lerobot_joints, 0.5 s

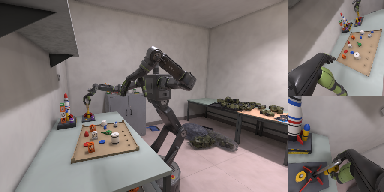R joints 64 43 -49 61 36 -72 47, 652 -447 149, 2 0 -100, 81 -59 1, 18, tips 15 28 125, 24 61 126, 6 62 125, -10 43 56, -22 42 51. L joints 104 80 -75 73 111 -90 -41, 442 500 364, 1 -1 -100, -76 65 -1, 96, tips 15 12 123, 21 -106 124, 4 -106 125, -13 -107 122, -28 -104 102. Torso joints 442. Base. Camera 686 1138 459, -42 -90 -15, -91 42 0
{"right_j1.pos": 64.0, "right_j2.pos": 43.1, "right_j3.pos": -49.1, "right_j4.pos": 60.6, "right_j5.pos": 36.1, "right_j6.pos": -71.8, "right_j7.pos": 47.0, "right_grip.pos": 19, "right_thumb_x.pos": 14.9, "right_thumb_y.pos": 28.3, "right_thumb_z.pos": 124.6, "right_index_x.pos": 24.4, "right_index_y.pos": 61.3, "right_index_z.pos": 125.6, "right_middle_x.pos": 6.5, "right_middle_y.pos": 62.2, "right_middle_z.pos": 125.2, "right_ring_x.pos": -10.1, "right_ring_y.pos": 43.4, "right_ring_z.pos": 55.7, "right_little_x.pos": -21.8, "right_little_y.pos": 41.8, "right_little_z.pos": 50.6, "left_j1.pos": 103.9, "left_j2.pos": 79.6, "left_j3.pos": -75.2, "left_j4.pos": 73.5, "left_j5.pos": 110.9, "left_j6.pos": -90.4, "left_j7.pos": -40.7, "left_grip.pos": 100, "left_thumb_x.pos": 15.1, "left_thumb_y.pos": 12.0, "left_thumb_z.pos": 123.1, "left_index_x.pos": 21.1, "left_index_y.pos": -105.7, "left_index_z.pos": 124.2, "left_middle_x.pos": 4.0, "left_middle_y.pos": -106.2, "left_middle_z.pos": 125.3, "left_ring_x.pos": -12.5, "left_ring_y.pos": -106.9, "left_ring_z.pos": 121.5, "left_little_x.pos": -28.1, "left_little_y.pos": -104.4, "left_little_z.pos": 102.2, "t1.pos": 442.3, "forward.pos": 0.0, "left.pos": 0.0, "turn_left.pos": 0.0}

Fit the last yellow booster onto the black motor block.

{"right_j1.pos": 59.1, "right_j2.pos": 41.2, "right_j3.pos": -49.2, "right_j4.pos": 56.9, "right_j5.pos": 34.0, "right_j6.pos": -65.1, "right_j7.pos": 48.5, "right_grip.pos": 3, "right_thumb_x.pos": 16.9, "right_thumb_y.pos": 43.9, "right_thumb_z.pos": 120.6, "right_index_x.pos": 21.9, "right_index_y.pos": 52.2, "right_index_z.pos": 122.6, "right_middle_x.pos": 6.2, "right_middle_y.pos": 56.1, "right_middle_z.pos": 122.9, "right_ring_x.pos": -10.2, "right_ring_y.pos": 43.7, "right_ring_z.pos": 55.5, "right_little_x.pos": -21.4, "right_little_y.pos": 41.8, "right_little_z.pos": 50.5, "left_j1.pos": 103.9, "left_j2.pos": 79.6, "left_j3.pos": -75.2, "left_j4.pos": 73.5, "left_j5.pos": 110.9, "left_j6.pos": -90.4, "left_j7.pos": -40.7, "left_grip.pos": 100, "left_thumb_x.pos": 15.1, "left_thumb_y.pos": 12.0, "left_thumb_z.pos": 123.1, "left_index_x.pos": 21.1, "left_index_y.pos": -105.6, "left_index_z.pos": 124.2, "left_middle_x.pos": 4.0, "left_middle_y.pos": -106.2, "left_middle_z.pos": 125.3, "left_ring_x.pos": -12.5, "left_ring_y.pos": -106.9, "left_ring_z.pos": 121.5, "left_little_x.pos": -28.1, "left_little_y.pos": -104.4, "left_little_z.pos": 102.2, "t1.pos": 442.4, "forward.pos": 0.0, "left.pos": -0.1, "turn_left.pos": 0.0}
